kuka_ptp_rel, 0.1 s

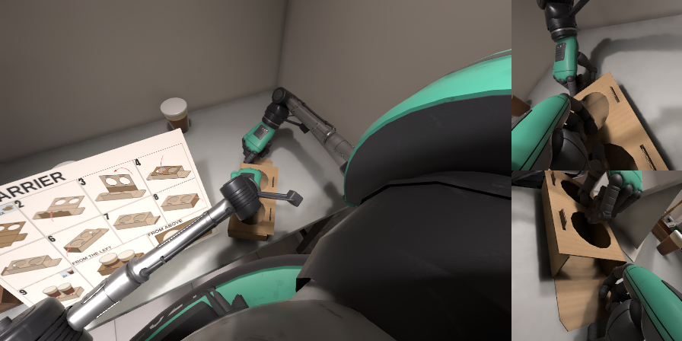R joints 21 33 -8 66 74 -95 -106, 418 -313 -1, 0 8 -100, -14 99 8, 22, tips 14 20 108, 17 71 107, 7 44 74, -10 40 66, -21 39 59. L joints 40 1 -86 94 9 -71 52, 300 -211 48, -1 0 -100, -77 64 0, 6, tips 17 -31 106, 18 -60 107, 6 -43 69, -10 -41 62, -22 -40 56. Torso joints 329. Base. Head -36 54. Camera 78 -43 593, 44 -35 -83, -59 -81 3

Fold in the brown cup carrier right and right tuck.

R: PTP_REL {A1 -0.37, A2 0.24, A3 0.25, A4 1.04, A5 0.21, A6 -0.29, A7 0.63}
R: GRIP(21.6)
L: GRIP(2.6)
